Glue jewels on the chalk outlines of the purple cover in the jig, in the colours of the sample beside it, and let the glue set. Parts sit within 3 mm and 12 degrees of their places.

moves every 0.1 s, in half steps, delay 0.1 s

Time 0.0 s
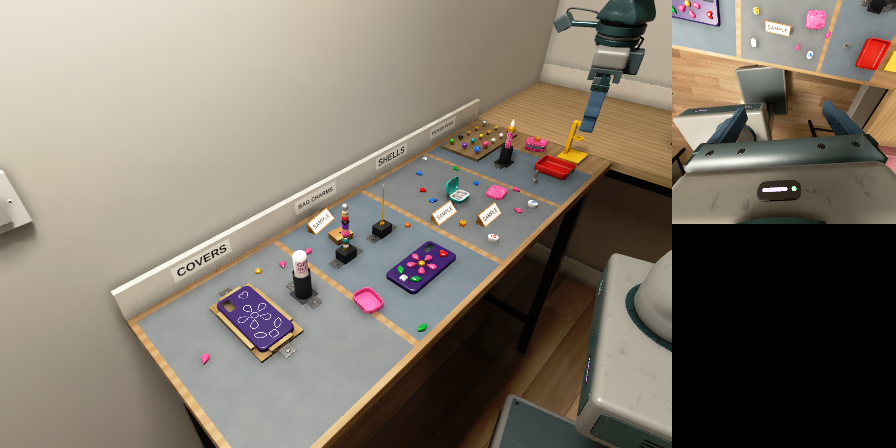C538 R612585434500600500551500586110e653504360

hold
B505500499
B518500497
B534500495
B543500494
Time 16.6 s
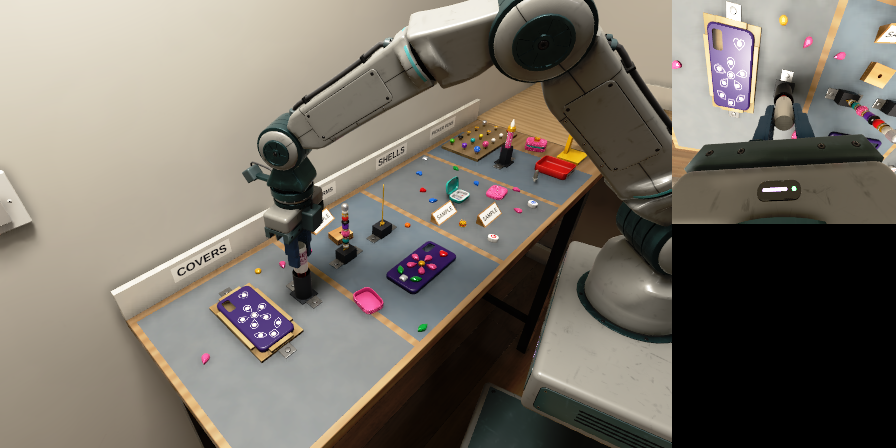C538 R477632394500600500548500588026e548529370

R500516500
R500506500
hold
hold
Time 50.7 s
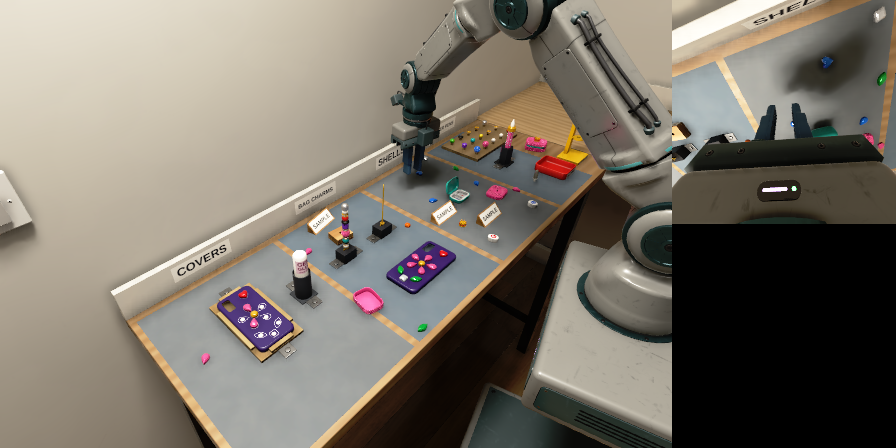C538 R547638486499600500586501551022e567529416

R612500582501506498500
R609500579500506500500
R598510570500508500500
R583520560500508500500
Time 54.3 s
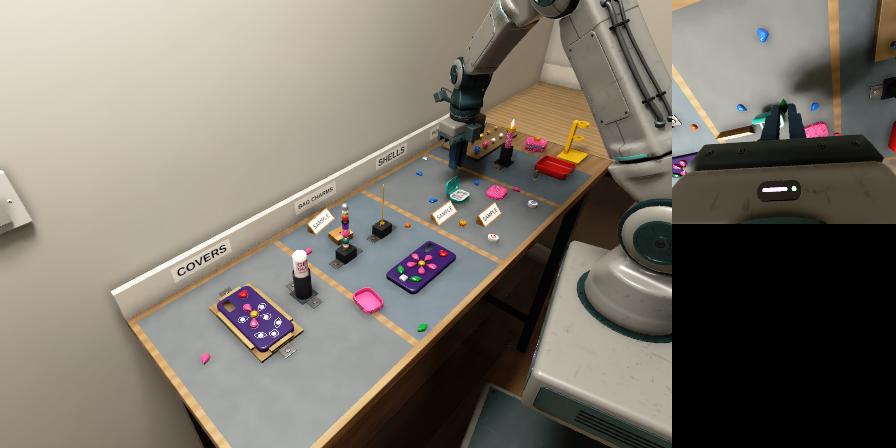C538 R567638479500600501580500560011e578519411

R455500375497480500500e503464427
R454498377499480502500
R450500378500480500500
R444500379500478500500
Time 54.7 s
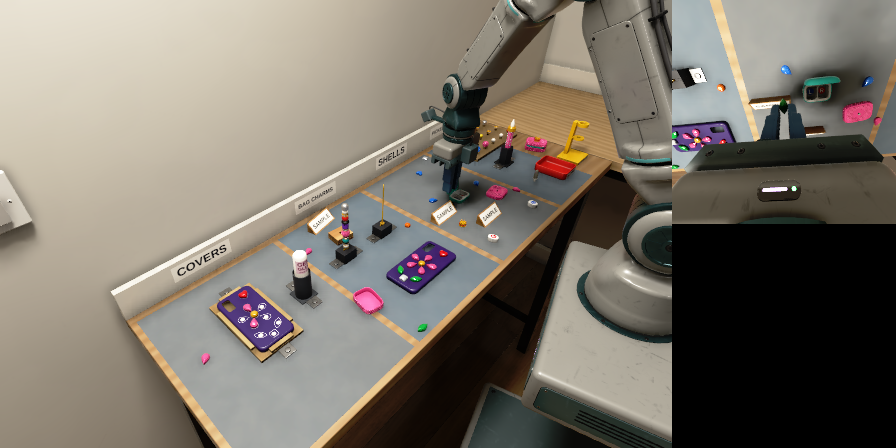C538 R557638453500600501571500571011e579513397

R436500383498478499500
R431500386497480500500
R425500389500480500500
R420500393500480500500
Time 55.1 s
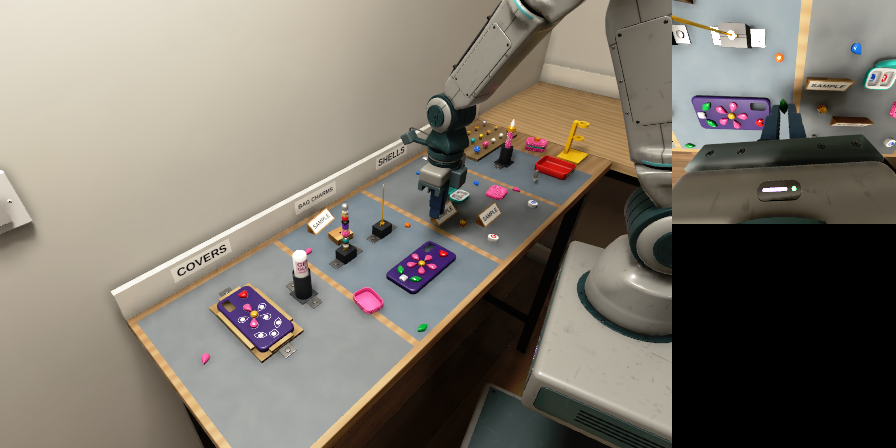C538 R544638429500600500559500580011e578510385

R416500397500480500500
R410500402497480500500
R404500408497480500500
R401500413499480502500
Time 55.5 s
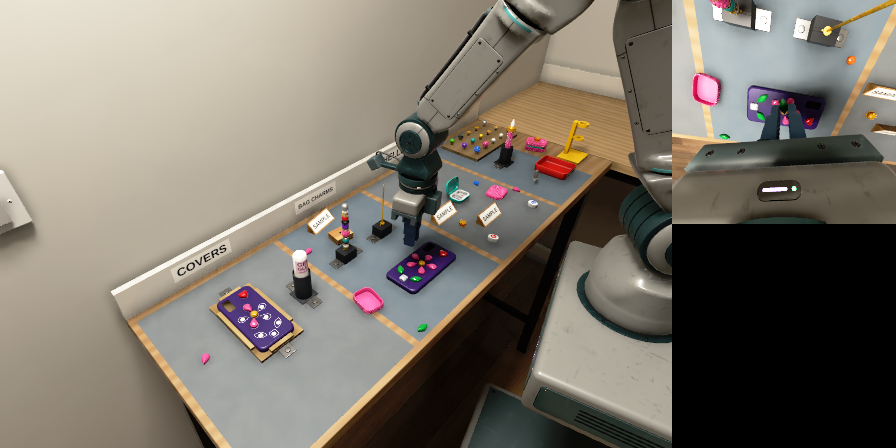C538 R529638411500600501549499587011e574511379

R395500416500478500500
R391500421500478500500e445530463
R389500427499480502500e443536466
R388500431499480502500
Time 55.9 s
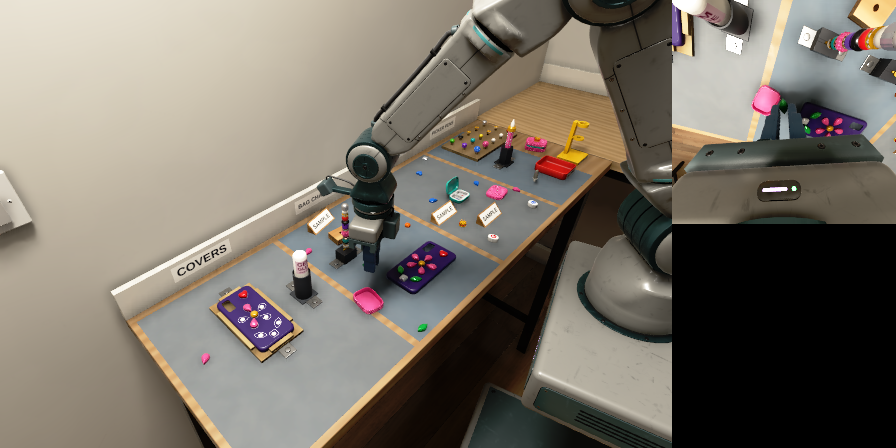C538 R504638392501600500533499594011e561518370

R387500433499480502500
R385500431500480500500
R385500432500480500500
R391502434499478502500
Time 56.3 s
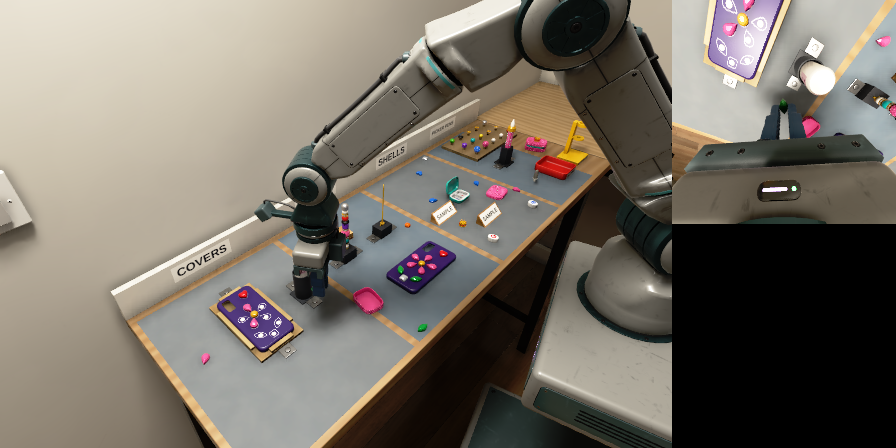C538 R481638378501600500520500598011e548529365

R406514444499480502500
R428526456500480503500
R456534474500484503500
R480532489499488502500
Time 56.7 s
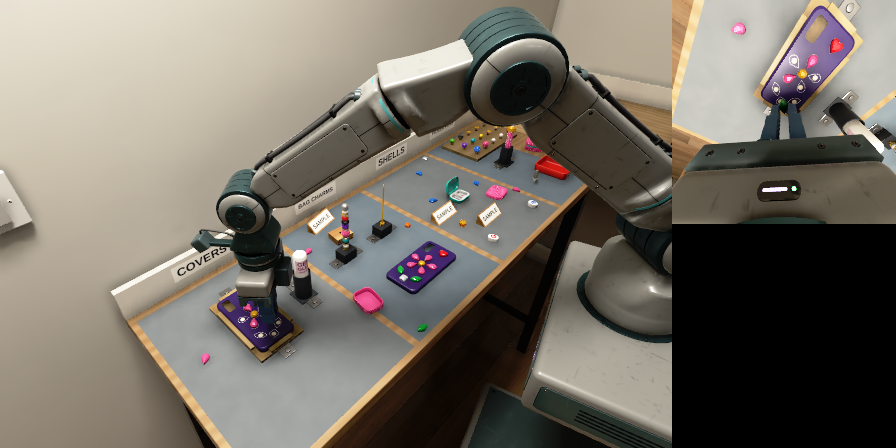C538 R463642367500600500505500600011e539540362

R496522499
hold
hold
hold
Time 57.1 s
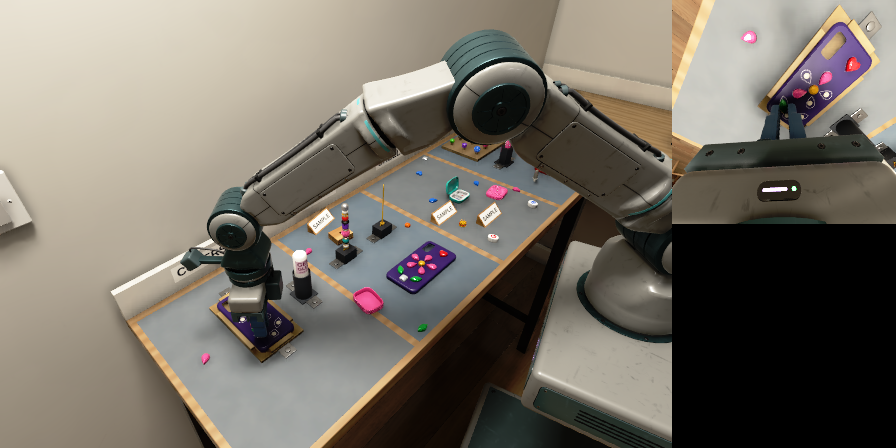C538 R461645367500600500502500600011e537542363

hold
hold
R500508500
R500514500
R500518500
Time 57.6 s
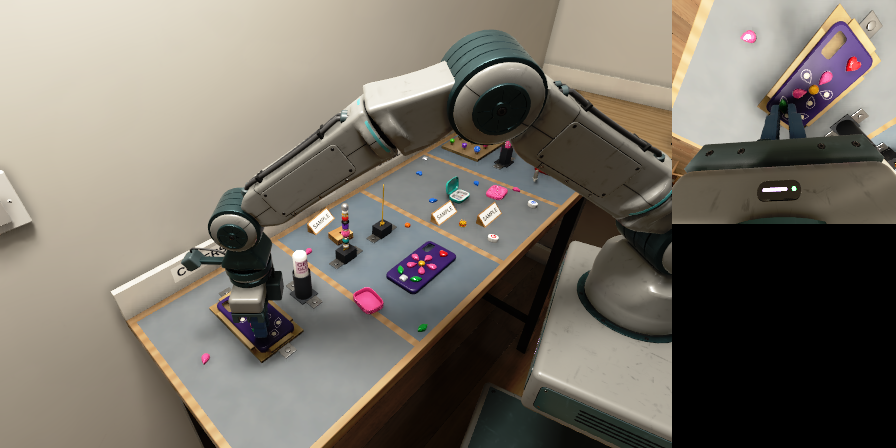C538 R461647367500600500502500600011e537543363

R499516502
hold
R500504500502500501504
hold
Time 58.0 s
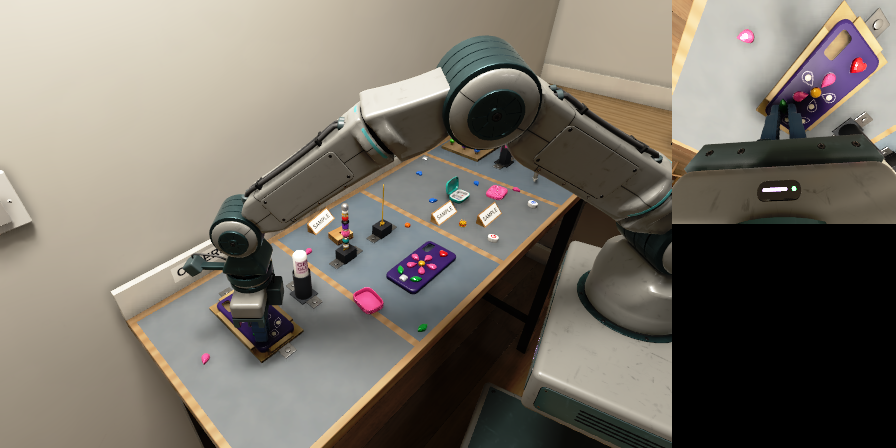C538 R461649367500600500502500600011e536544362

hold
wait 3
R502484501
R502466501
R501438506500502500500
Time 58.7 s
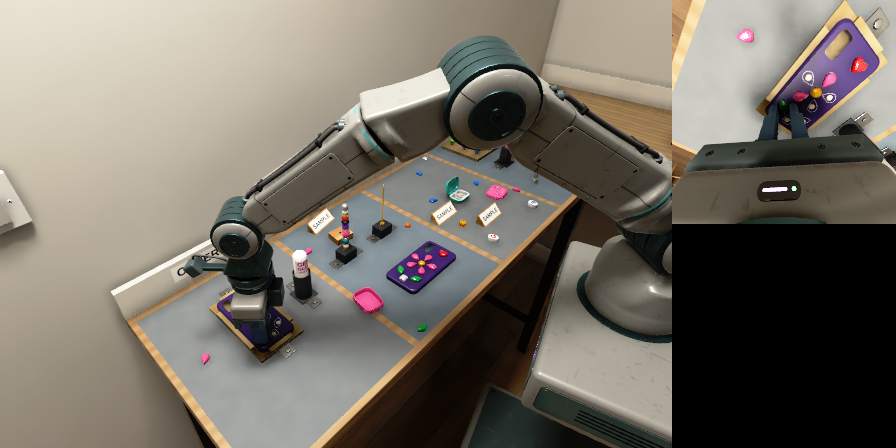C538 R461647367500600500502500600016e537542362

R503420513499504502500
R512400533500506503500
R523396557500508503509
R531418588500510503500
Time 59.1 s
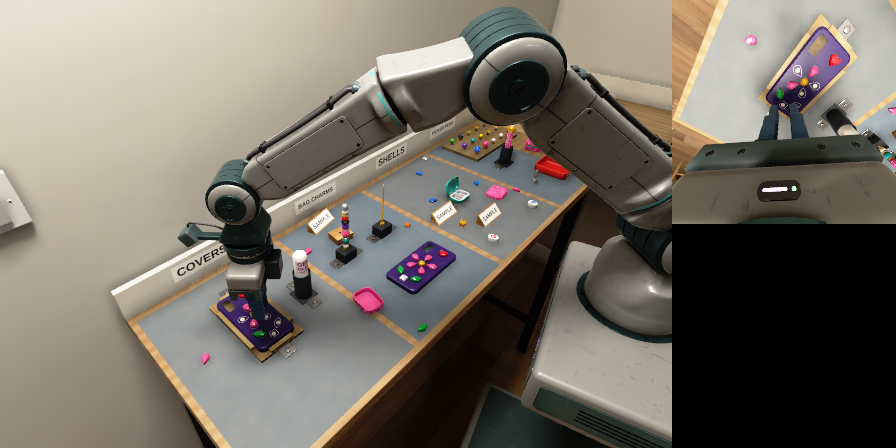C538 R463630371498600500505500600016e545532365

R538450611499510502500e537462541
R543484624500510500500
R545502628500508503500
R544512629500508503500
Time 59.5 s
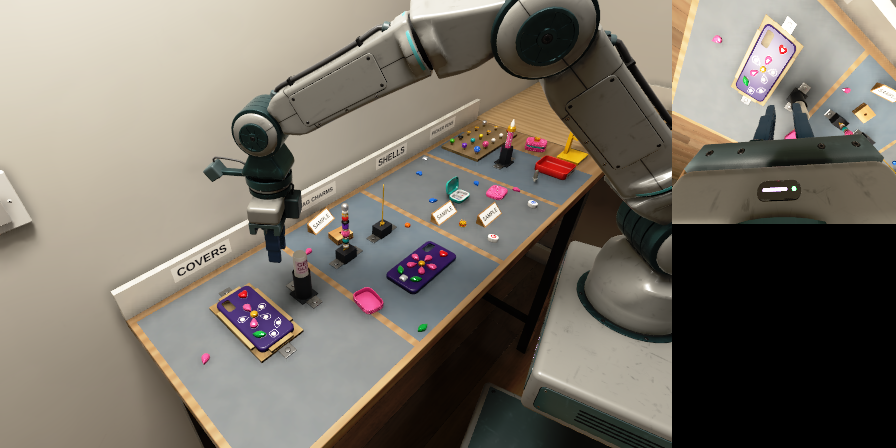C538 R471621394497600500512500599025e551526375

R547514629500510503500
R546514626502510501500
R549514626502510501500
R552514626500508503500
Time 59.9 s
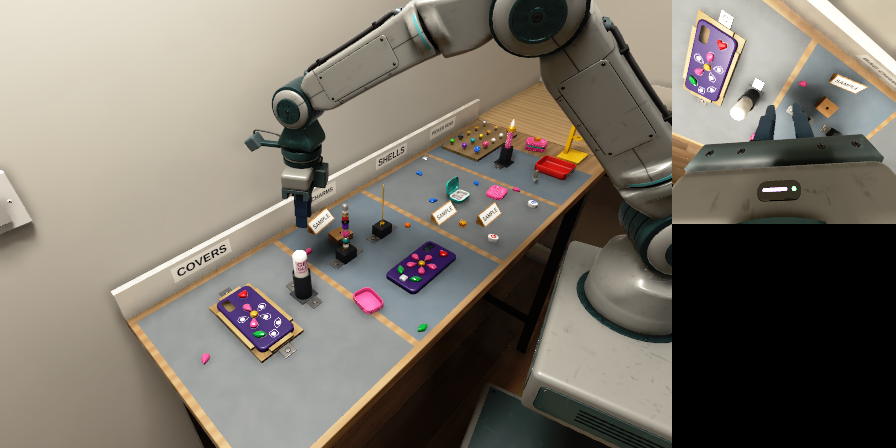C538 R481624420495600501518500598025e554525386

R559514624500508503500
R561514621502510504500
R564514617503510503500
R570514617502510501500
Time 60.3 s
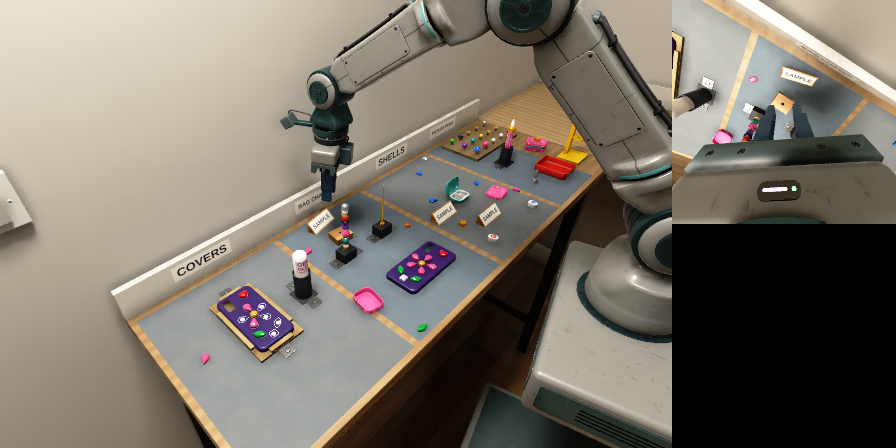C538 R493627445493600501525500597025e558526398

R574514615502508501500e516510552
R576514612500508503500e519510552
R579514609500510503500
R583514607500510503500
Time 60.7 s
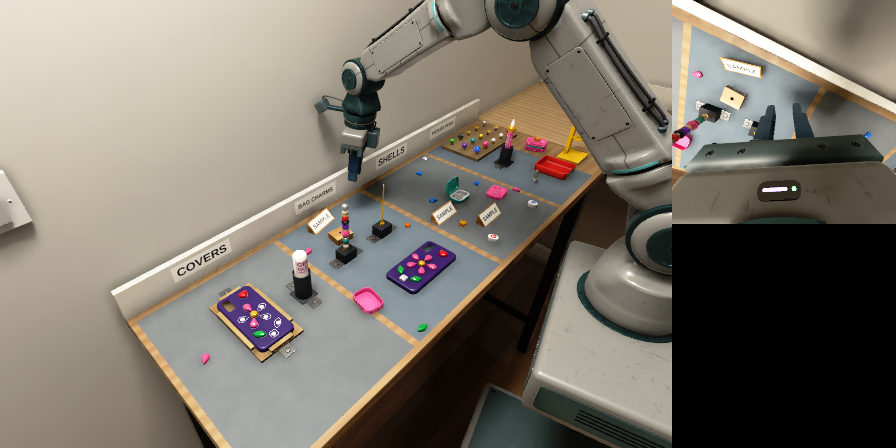C538 R508630468491600502531500595025e562528409

R587514605503510503500
R589514602502510501500
R591514601502510501500
R592514599500508500500
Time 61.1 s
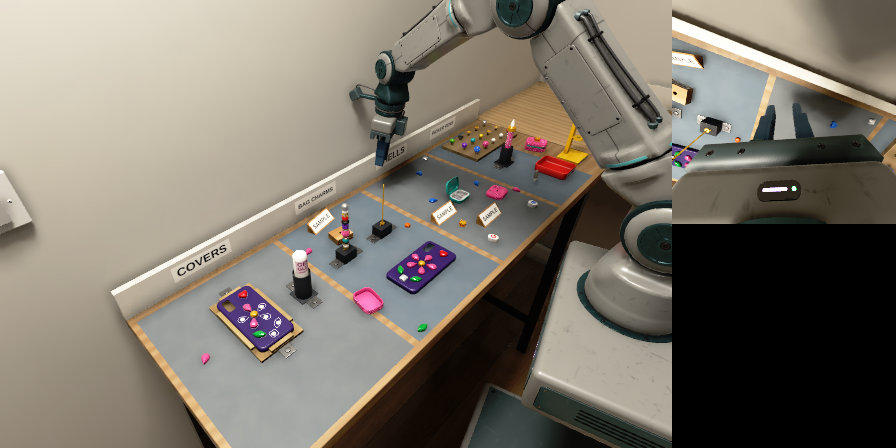C538 R526633489490599504537500593025e569531421

R593514598500508500500
R593514598500510500500
R592516596501510498500
R581524585501510498500
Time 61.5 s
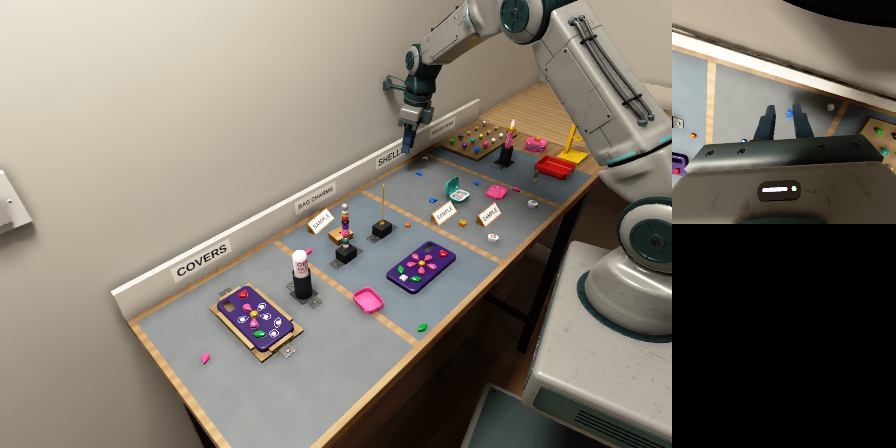C538 R546636510490599504543501590025e577538434

R565532569502508501500
R541540544502506501500
R522540523500506500500
R505526507
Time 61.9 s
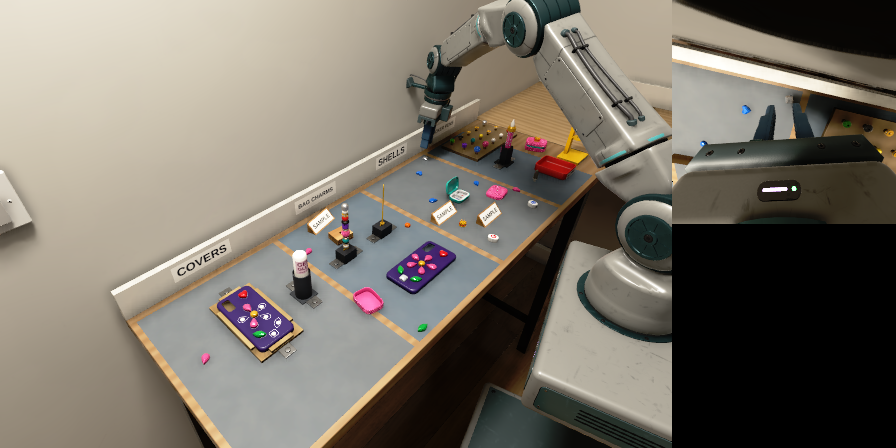C538 R558643522490599505548500588025e580546442

hold
hold
hold
R501516498500498500500
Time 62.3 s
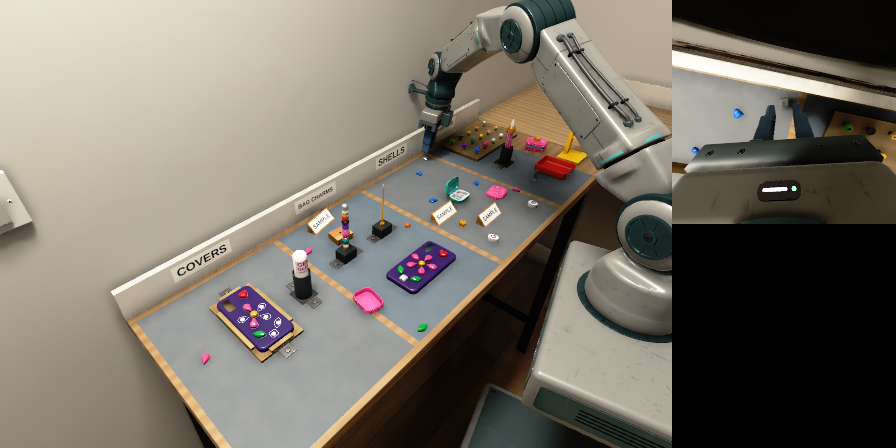C538 R558645522491599505549500587025e580546443

R504528498e492512504
R504534498500498500500
R500526500
R501518498
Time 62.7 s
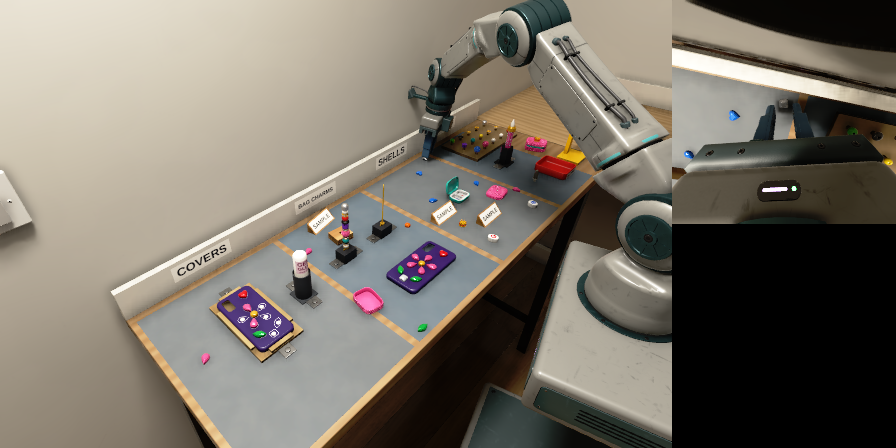C538 R558650522491599505548500588025e579549444

R500512500
R500506500
hold
hold
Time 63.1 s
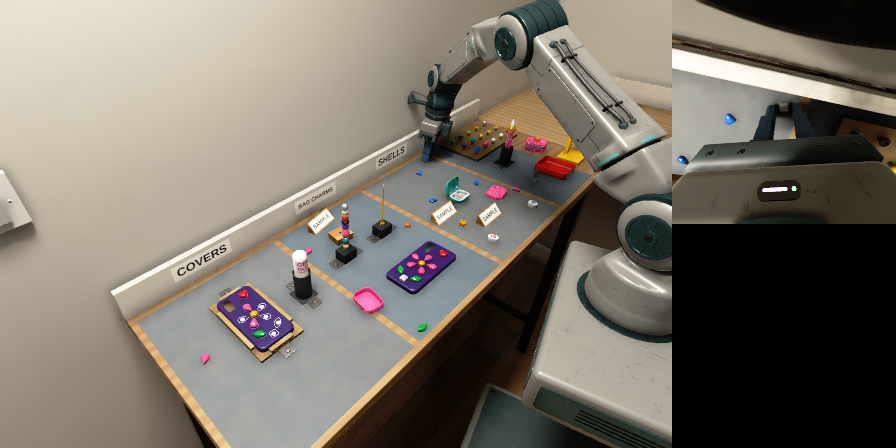C538 R559652522491599505548500588025e579550444

R500500500500500500486
hold
hold
hold
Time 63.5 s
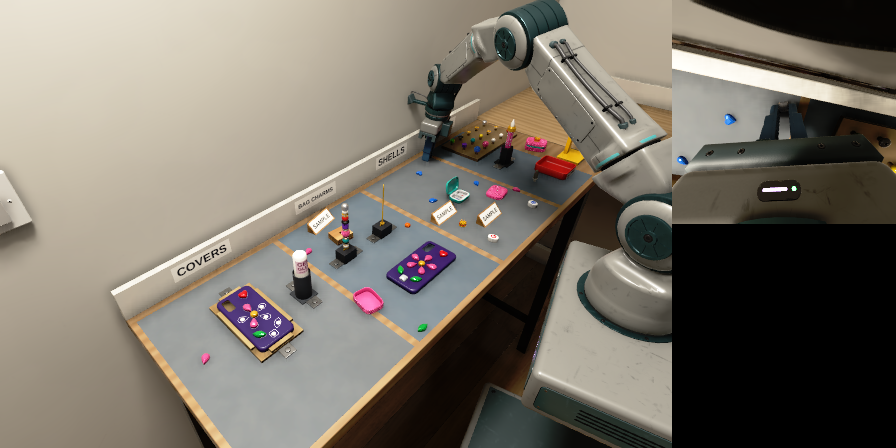C538 R559652522491599505548500588013e579550444

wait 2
R500486500
R500472497
R498448490500496500500
R496434476500490500500
R490436443500484500500
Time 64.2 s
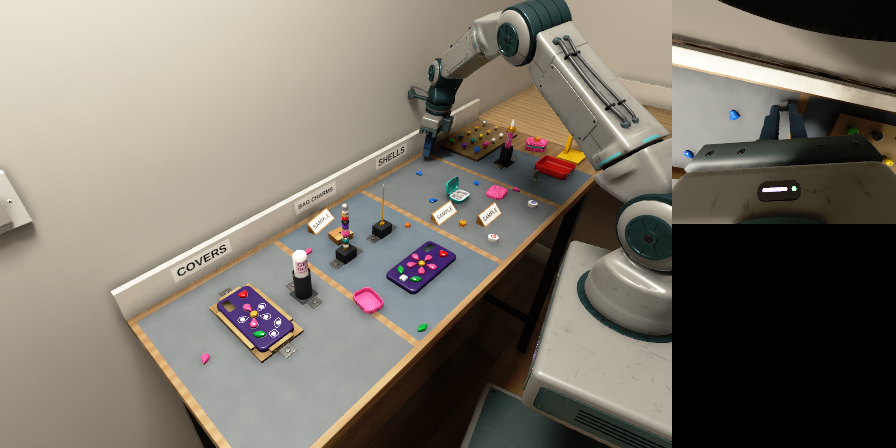C538 R558645521491599504546500589013e580544441

R482450405500480500500
R476468382500478500500
R475482373500478500500
R478490373500478500500
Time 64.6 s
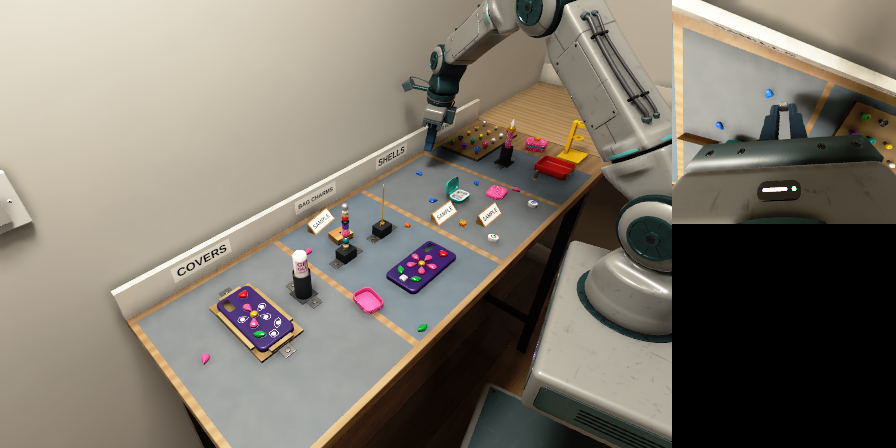C538 R554636502490599504533500594013e581528426

R478490373500478500500
R475490373498478499500
R475490373498478499500
R471490375498476499500
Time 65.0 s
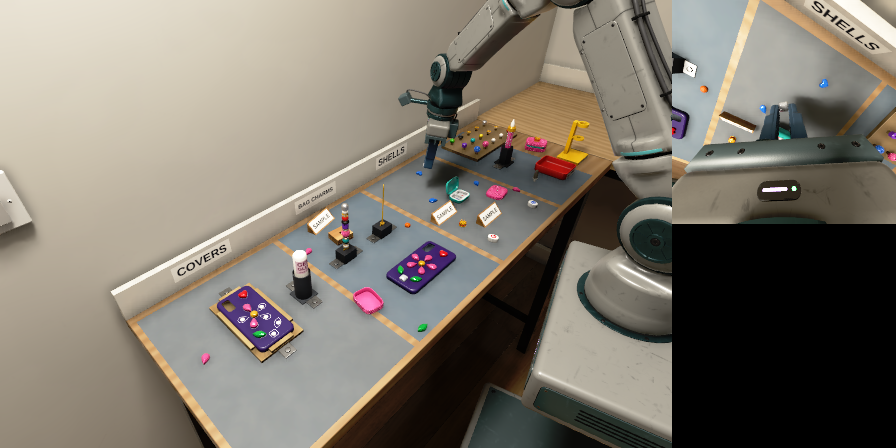C538 R549634475489599502518500598013e583517411

R467488374500478500500
R458490378500478500500
R454490379498478499500
R447490381498478499500
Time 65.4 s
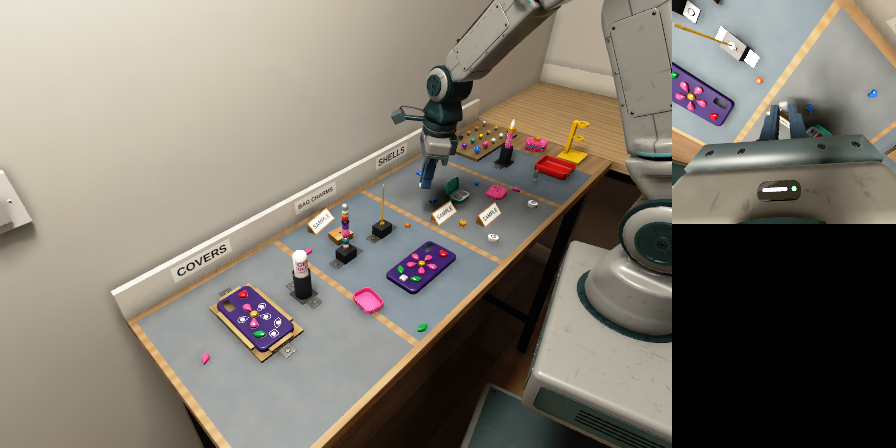C538 R542632450489599501502499600013e585511398

R442488385497478500500
R434488388499478502500
R430488393500478500500
R423490395500478500500
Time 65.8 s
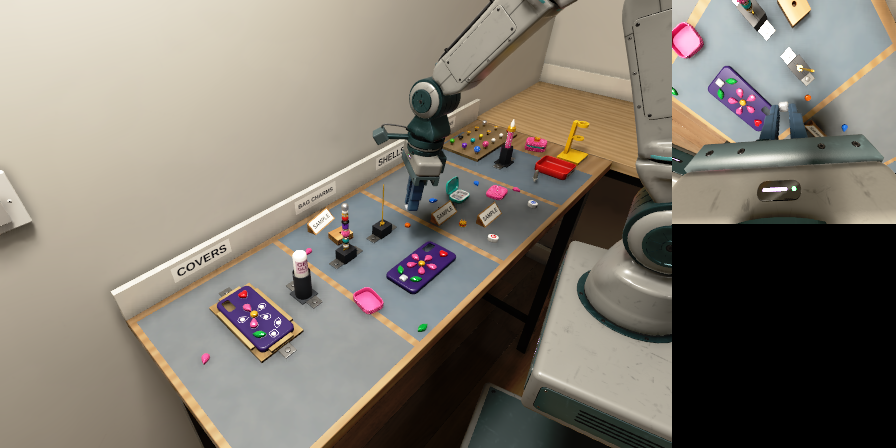C538 R531630429489599499488500599013e585509391

R418490399498478499500
R414490403497476500500e462510471
R410490408499476502500e458514473
R405490411499478502500
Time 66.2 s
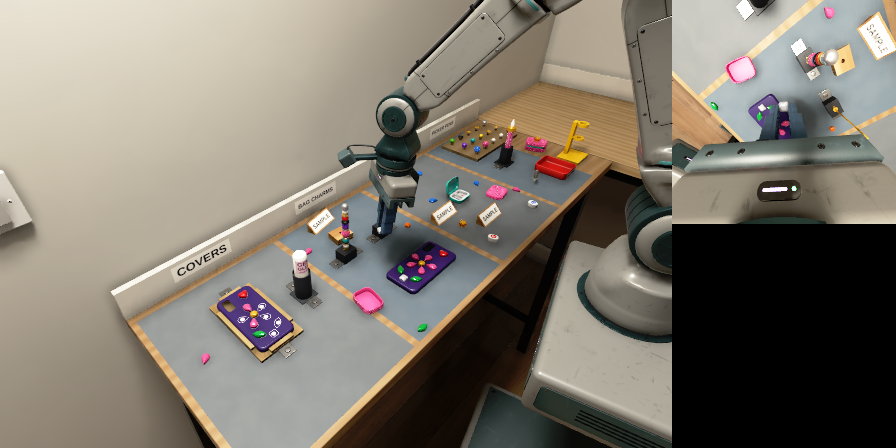C538 R515628409490599497473500596013e579509385

R404490416500478500500
R401490419500478500500
R400490417500478500500
R400494417499478502500
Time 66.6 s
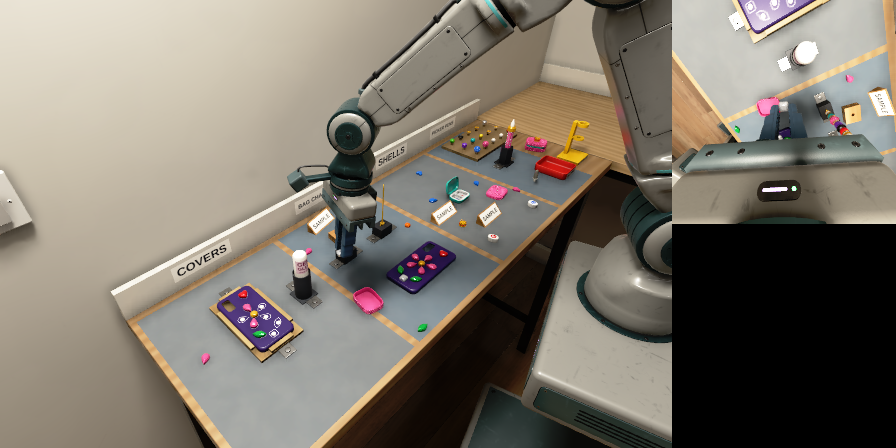C538 R492625389491599496456500590013e566516379

R403504420499478502500
R412532425499478502500
R421560435500478500500
R446578455502478501500
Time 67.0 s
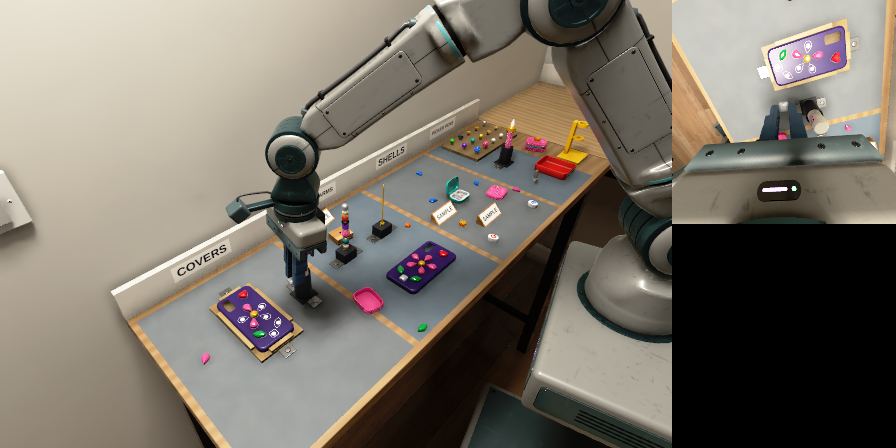C538 R473629373492599494442501582013e550527376

R471578476500478503500
R491562492499482502500
R497544500499488502500
R499524502
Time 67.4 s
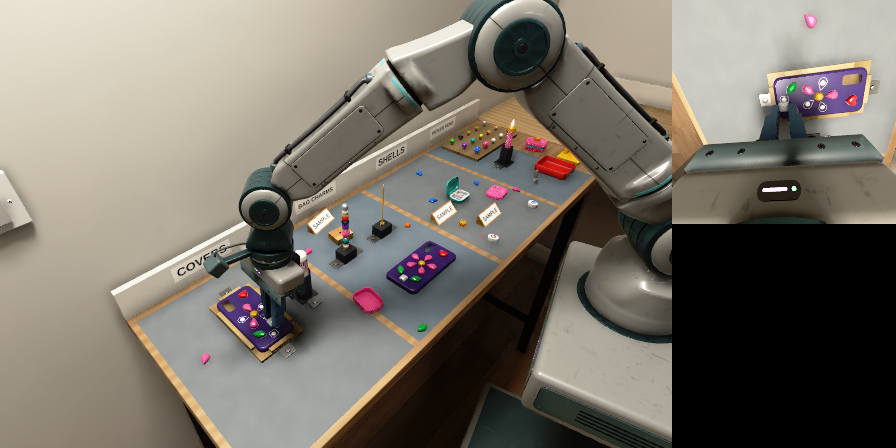C538 R467643368493599493431500573013e543535376

R502508501500498500500
hold
R500500500
hold
